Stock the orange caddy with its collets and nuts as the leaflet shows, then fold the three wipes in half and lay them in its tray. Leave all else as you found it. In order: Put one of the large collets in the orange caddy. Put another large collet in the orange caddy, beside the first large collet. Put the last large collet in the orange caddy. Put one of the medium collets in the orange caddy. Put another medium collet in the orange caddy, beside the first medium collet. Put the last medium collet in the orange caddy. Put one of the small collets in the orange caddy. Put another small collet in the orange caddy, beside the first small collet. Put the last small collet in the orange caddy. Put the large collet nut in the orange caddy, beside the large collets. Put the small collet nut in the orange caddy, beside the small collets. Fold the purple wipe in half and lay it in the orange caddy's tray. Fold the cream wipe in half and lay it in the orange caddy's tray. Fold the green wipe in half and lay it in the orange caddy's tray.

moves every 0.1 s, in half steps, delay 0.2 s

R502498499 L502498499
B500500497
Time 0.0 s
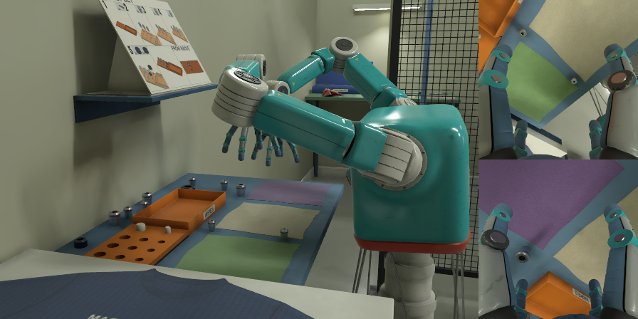C512 R531583640500600500465500406126t500427623i572500623m500572623r428500623e589503675 L508562567500600500535501594126t500573623i573500623m500427623r427500623e502520496

B500500491
B500500480
B500500470
R504496502 L504496502 B500499461
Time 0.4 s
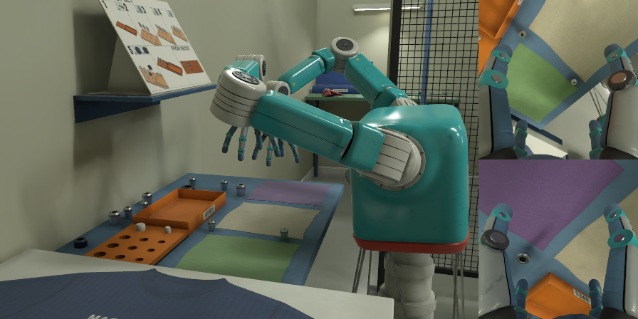C512 R533584642500600499463500407126t500427623i572500623m500572623r428500623e591503675 L508562569500600500537501593126t500573623i573500623m500427623r427500623e500520498

B500497454
B500496447
B500494441
B500492436
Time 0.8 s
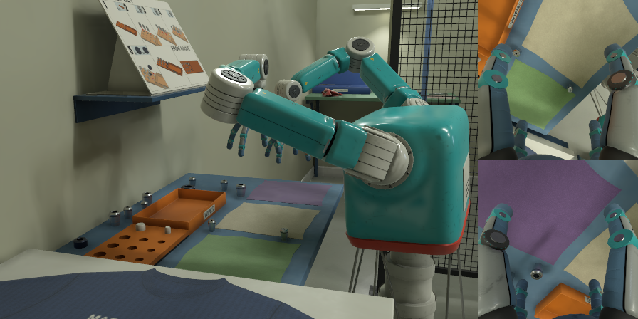C512 R543583650500600499452500412126t500427623i572500623m500572623r428500623e603503675 L511562580500600500548501588126t500573623i573500623m500427623r427500623e495520509

R503498501 B500490430
B501487426
L503498501 B501485423
B502482425
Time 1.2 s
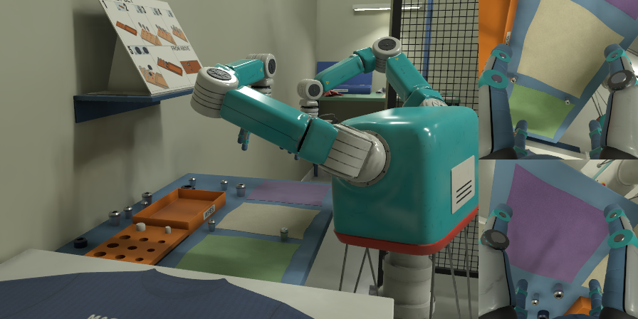C512 R566583661500600499433500426126t500427623i572500623m500572623r428500623e633503671 L518562600500600500567501574126t500573623i573500623m500427623r427500623e486520537

B503479423
B504476425
B504473432
B504471438
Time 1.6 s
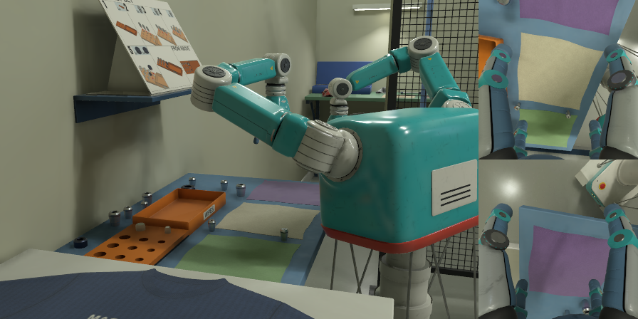C512 R593583667500600499417499445126t500427623i572500623m500572623r428500623e660503661 L531562621499600500583501555126t500573623i573500623m500427623r427500623e484520568

B503468444
B503465452
R499496498 B502463453
B502461462
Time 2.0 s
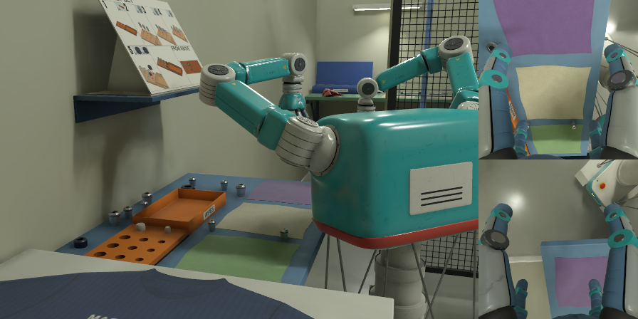C512 R614583668500600499407500463126t500427623i572500623m500572623r428500623e679503648 L545562636499600500593501537126t500573623i573500623m500427623r427500623e488520594

B501459471
B501457480
B500456485
R501496497 L501496497 B500455493
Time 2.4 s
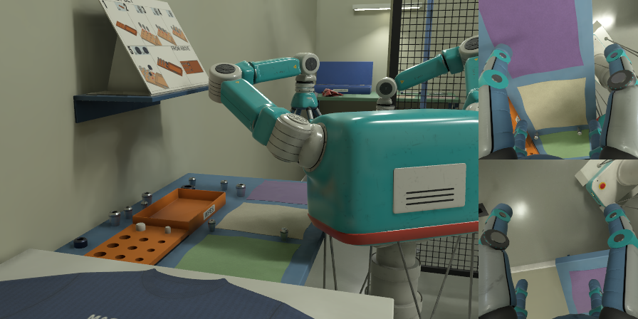C512 R627583668500600499403500475126t500427623i572500623m500572623r428500623e688503640 L554562644499600500597501525126t500573623i573500623m500427623r427500623e492520609

hold
hold
hold
hold
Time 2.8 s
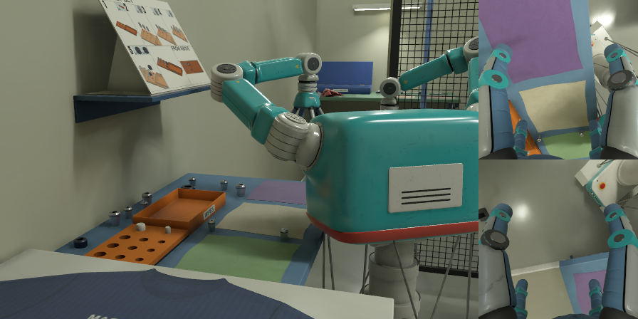C512 R628583668500600499403500476126t500427623i572500623m500572623r428500623e689503639 L555562645499600500597501523126t500573623i573500623m500427623r427500623e493520611

hold
R500498500
hold
hold
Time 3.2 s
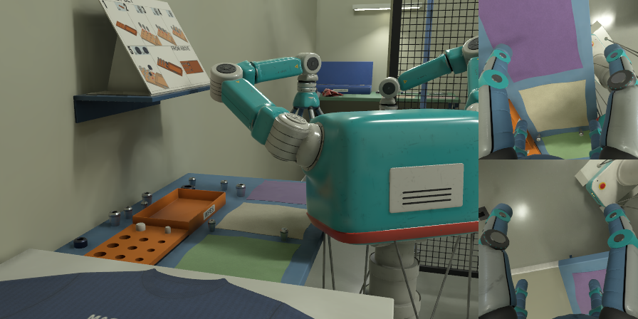C512 R628583668500600500403500476126t500427623i572500623m500572623r428500623e689503639 L554562645499600500597501524126t500573623i573500623m500427623r427500623e492520610

hold
B500500500
L496500500
L485508507501500497500e488518500
R505498497 L476518515501498497500e481536503
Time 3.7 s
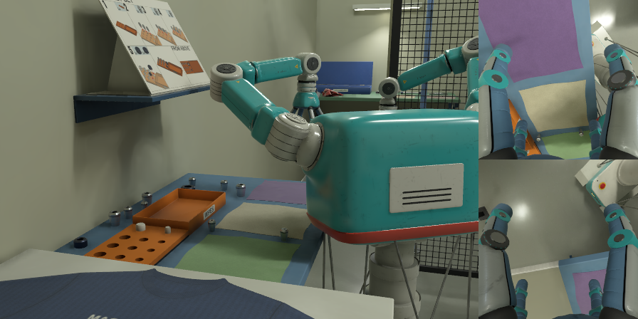C512 R627583668500600500403500475126t500427623i572500623m500572623r428500623e688503640 L554562645499600500597501525126t500573623i573500623m500427623r427500623e492520610

L461526517502496496500e472550501
R499496498 L444536524502492496500e460560492
L431546525501490497500e458572489
L424552522501490497500e454578484
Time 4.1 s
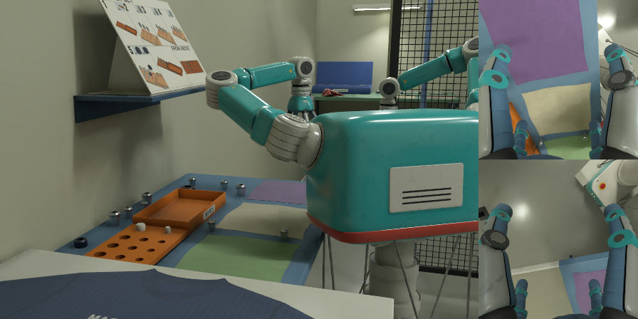C512 R628583668500600500403500476126t500427623i572500623m500572623r428500623e689503640 L547567649502600501596498526126t500573623i573500623m500427623r427500623e486531610

R499496498 L415558516502486499500e451578472
L414558510501484502500e456576469
L417558503499486503500e461570465
L421554498498486504500e470564467
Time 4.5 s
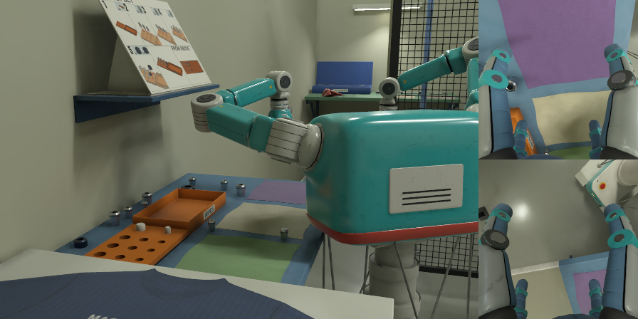C512 R628583668500600499403500476126t500427623i572500623m500572623r428500623e689503639 L532578653504600501594496534126t500573623i573500623m500427623r427500623e478544607

L432542494498488504500e476550470
L450532492500490504500e481534474
L471518495500494504500e486516483
L491504496e497506495
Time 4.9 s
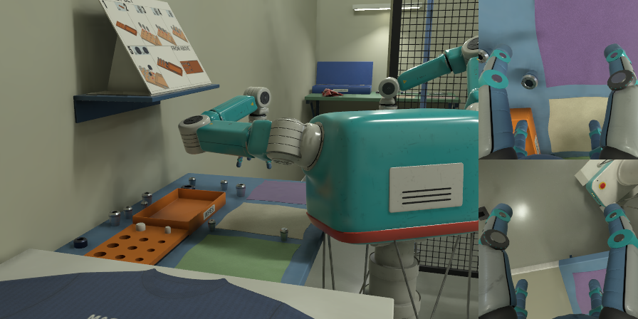C512 R628583668500600499403500476126t500427623i572500623m500572623r428500623e688503639 L515590653502600500590499543126t500573623i573500623m500427623r427500623e471557599

L499498498
hold
hold
hold
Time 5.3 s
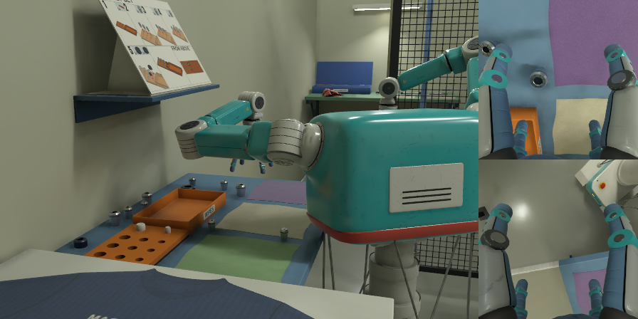C512 R628583668500600499403500476126t500427623i572500623m500572623r428500623e688503640 L511593653500600500589500546126t500573623i573500623m500427623r427500623e469559597

hold
L501496497
L502494496
hold
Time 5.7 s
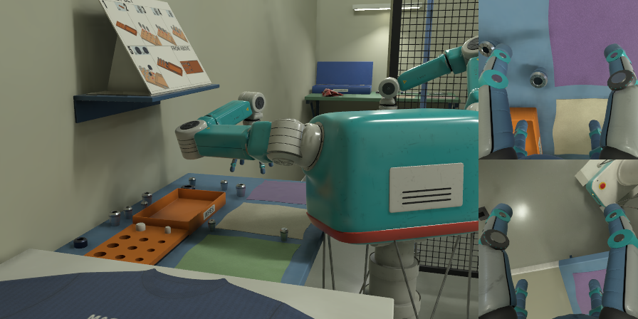C512 R628583668500600499403500476126t500427623i572500623m500572623r428500623e688503640 L511593653500600500589500545126t500573623i573500623m500427623r427500623e469559598

hold
hold
Lt500494500i494500500m500506500r506500500
Lt500488500i488500500m500512500r512500500
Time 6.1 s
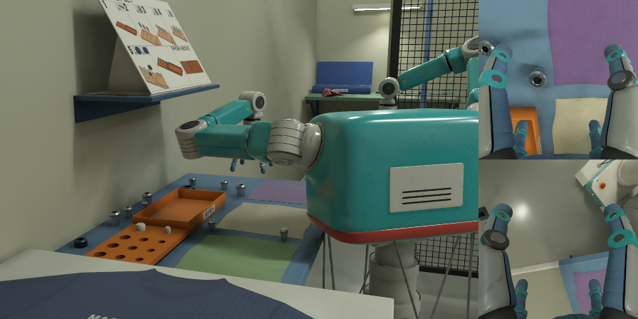C512 R628583668500600499403500476126t500427623i572500623m500572623r428500623e688503640 L512593653500600500589500545126t500573623i573500623m500427623r427500623e469559598

Lt500489500i488500500m500512500r512500500e495488496
Lt500491500i489500500m500511500r511500500
L499496498t500494500i489500500m500511500r511500500
Lt500495500i489500500m500511500r511500500
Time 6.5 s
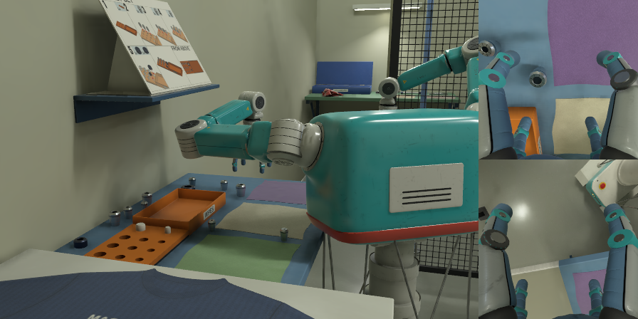C512 R628583668500600499403500476126t500427623i572500623m500572623r428500623e688503640 L512593653500600500589500545111t500562623i562500624m500438624r438500624e469558597

Lt500495500i489500500m500511500r511500500
Lt500494500i489500500m500511500r511500500
Lt500492500i489500500m500511500r511500500
Lt500491500i488500500m500512500r512500500
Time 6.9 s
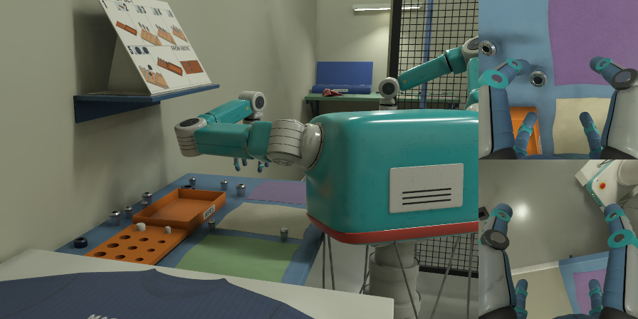C512 R628583668500600499403500476126t500427623i572500623m500572623r428500623e689503639 L511593653500600500589500545091t500555624i549500623m500451623r451500623e469558597

Lt500491500i489500500m500511500r511500500
Lt500492500i495500500m500505500r505500500
Lt500489500i495500500m500505500r505500500
Lt500498499i495500499m500505499r505500499
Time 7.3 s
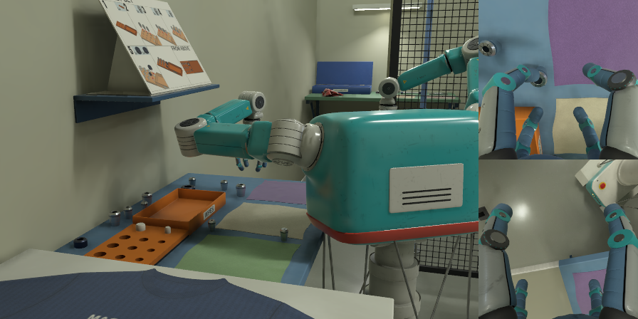C512 R628583668500600499403500476126t500427623i572500623m500572623r428500623e689503639 L511593653500600500589500545067t500545624i536500624m500464624r464500624e469558597

Lt500492498i485500496m500515496r515500496
Lt500495500i499500500m500501500r501500500
Lt500492499i493500498m500507498r507500498
Lt500498500i506500501m500494501r494500501
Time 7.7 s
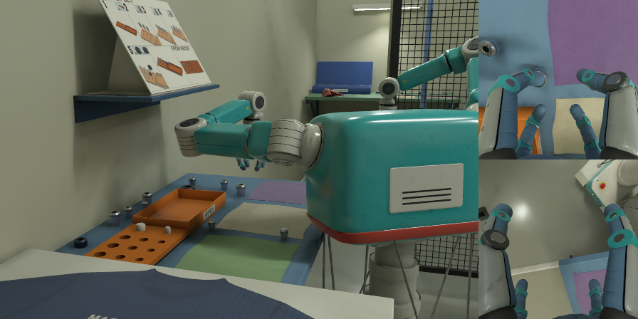C512 R628583668500600499403500476126t500427623i572500623m500572623r428500623e689503639 L511593653500600500589500545047t500535622i526500622m500474622r474500622e469558597

Li505500501m500495501r495500501
L499498498
L496500498t500501501e498490497
L496502498e492484491
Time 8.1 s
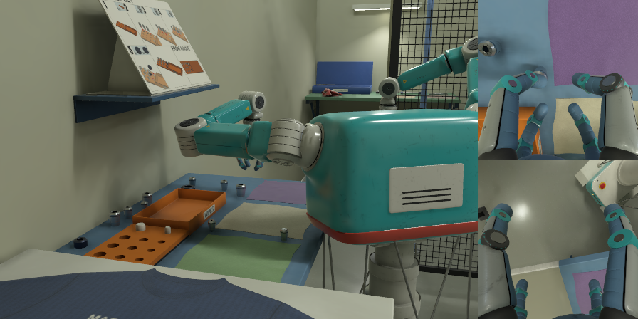C512 R628583668500600499403500476126t500427623i572500623m500572623r428500623e689503639 L511593653500600500589500545046t500531622i529500622m500471622r471500622e469558597

L493502497e493486493
L493504497e492492491
L492504498e497492495
L492506498e496496493
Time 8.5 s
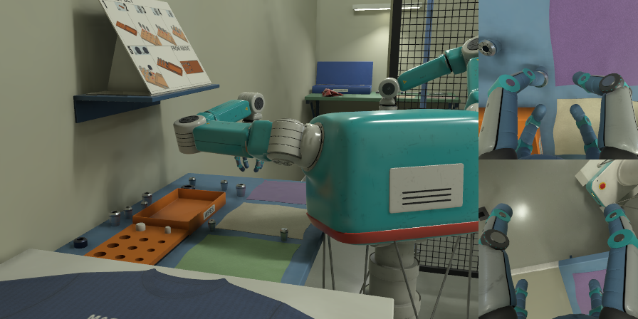C512 R628584668500600499403500476126t500427623i572500623m500572623r428500623e689503640 L510594652500600500589500545050t500532623i531500623m500469623r469500623e468555596

L489506498
L488508496
L489508498
L489510498
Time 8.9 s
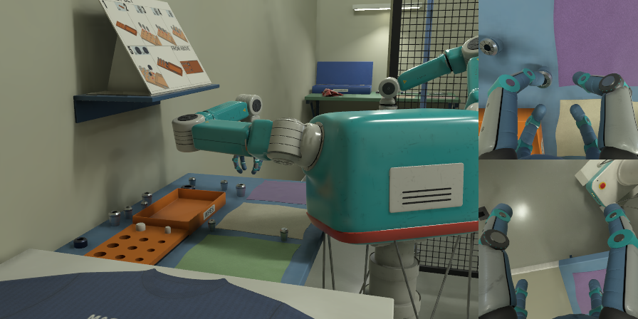C512 R628583668500600499403500476126t500427623i572500623m500572623r428500623e688503640 L508596652500600500589500546050t500532623i531500623m500469623r469500623e466554594

L486512497
L486512497
L489510498
L490508499
